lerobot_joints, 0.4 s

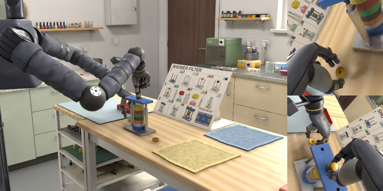R joints 52 18 -46 91 62 -79 -17, 552 2 1029, 1 1 -100, 36 93 2, 7, tips 15 31 124, 15 61 125, 7 45 63, -10 42 56, -22 42 51. L joints 60 47 -88 105 33 -52 57, 534 154 886, 0 0 -100, -95 32 0, 35, tips 15 -22 124, 24 -72 125, 6 -72 125, -10 -40 66, -21 -39 60. Torso joints 784. Base. Camera 290 -1450 1370, 19 96 -23, 98 -20 -2
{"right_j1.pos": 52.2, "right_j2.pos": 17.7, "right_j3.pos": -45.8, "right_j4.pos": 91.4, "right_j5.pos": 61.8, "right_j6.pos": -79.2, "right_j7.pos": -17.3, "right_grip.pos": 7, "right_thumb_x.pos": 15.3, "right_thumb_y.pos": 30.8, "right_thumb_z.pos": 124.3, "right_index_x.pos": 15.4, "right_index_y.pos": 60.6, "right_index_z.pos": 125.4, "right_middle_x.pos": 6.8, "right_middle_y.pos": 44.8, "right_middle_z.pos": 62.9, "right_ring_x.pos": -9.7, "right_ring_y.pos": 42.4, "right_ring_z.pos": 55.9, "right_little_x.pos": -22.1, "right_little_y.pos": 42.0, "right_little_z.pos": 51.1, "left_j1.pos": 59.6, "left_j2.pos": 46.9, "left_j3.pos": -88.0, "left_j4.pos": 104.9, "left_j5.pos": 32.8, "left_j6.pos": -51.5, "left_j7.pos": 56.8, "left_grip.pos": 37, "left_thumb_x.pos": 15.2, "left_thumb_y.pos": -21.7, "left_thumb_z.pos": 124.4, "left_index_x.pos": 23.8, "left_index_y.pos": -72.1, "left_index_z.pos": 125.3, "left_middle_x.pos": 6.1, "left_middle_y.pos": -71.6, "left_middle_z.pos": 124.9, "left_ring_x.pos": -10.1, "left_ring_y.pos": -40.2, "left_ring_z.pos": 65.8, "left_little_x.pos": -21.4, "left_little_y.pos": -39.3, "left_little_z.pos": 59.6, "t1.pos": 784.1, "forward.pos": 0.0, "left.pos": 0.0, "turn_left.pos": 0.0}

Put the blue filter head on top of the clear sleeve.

{"right_j1.pos": 51.6, "right_j2.pos": 17.8, "right_j3.pos": -46.0, "right_j4.pos": 91.2, "right_j5.pos": 61.5, "right_j6.pos": -78.5, "right_j7.pos": -17.7, "right_grip.pos": 0, "right_thumb_x.pos": 17.3, "right_thumb_y.pos": 50.3, "right_thumb_z.pos": 118.1, "right_index_x.pos": 18.5, "right_index_y.pos": 41.3, "right_index_z.pos": 118.2, "right_middle_x.pos": 6.7, "right_middle_y.pos": 44.8, "right_middle_z.pos": 62.9, "right_ring_x.pos": -9.8, "right_ring_y.pos": 42.2, "right_ring_z.pos": 55.9, "right_little_x.pos": -21.5, "right_little_y.pos": 41.2, "right_little_z.pos": 50.8, "left_j1.pos": 59.6, "left_j2.pos": 46.9, "left_j3.pos": -88.1, "left_j4.pos": 104.9, "left_j5.pos": 32.8, "left_j6.pos": -51.6, "left_j7.pos": 56.8, "left_grip.pos": 37, "left_thumb_x.pos": 15.2, "left_thumb_y.pos": -22.2, "left_thumb_z.pos": 124.1, "left_index_x.pos": 23.7, "left_index_y.pos": -72.3, "left_index_z.pos": 125.3, "left_middle_x.pos": 6.0, "left_middle_y.pos": -72.1, "left_middle_z.pos": 124.7, "left_ring_x.pos": -10.3, "left_ring_y.pos": -40.4, "left_ring_z.pos": 65.7, "left_little_x.pos": -21.1, "left_little_y.pos": -39.3, "left_little_z.pos": 59.0, "t1.pos": 784.1, "forward.pos": 0.2, "left.pos": 0.0, "turn_left.pos": 0.0}
